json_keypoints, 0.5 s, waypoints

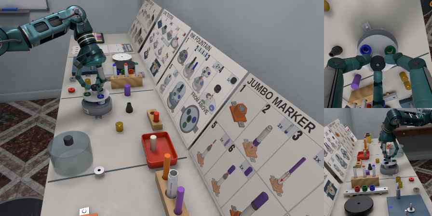R 488 103 940, -1 0 -100, -47 88 0, 29, tips 0 -24 150, 20 12 150, -19 11 150. Camera 447 -706 1361, 31 78 -55, 94 -34 4
{"arm": {"points": [489.0, 102.8, 1060.0, 499.9, 81.2, 939.9, 476.5, 124.8, 940.1], "thumb": [0.0, -23.8, 150.1], "index": [20.1, 11.6, 150.2], "middle": [-19.1, 11.0, 150.3]}}

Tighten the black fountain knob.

{"arm": {"points": [487.6, 100.9, 1060.3, 514.6, 101.3, 940.2, 459.9, 102.0, 940.3], "thumb": [0.0, -26.9, 152.0], "index": [21.6, 12.9, 152.6], "middle": [-21.5, 12.3, 152.3]}}
